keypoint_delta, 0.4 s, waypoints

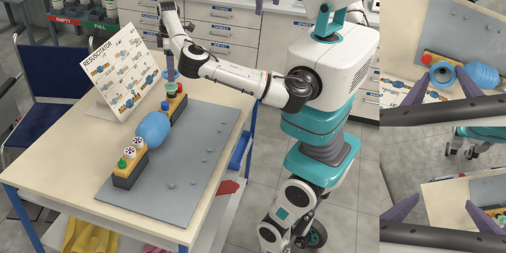R 314 581 1469, 0 100 0, -64 0 -77, 128. L -84 764 1255, 0 100 0, 11 0 -99, 72. Base. Camera 984, -1 64 77, 100 1 0

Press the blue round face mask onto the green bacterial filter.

R500500500 L500520500499501509501501491 B500500500
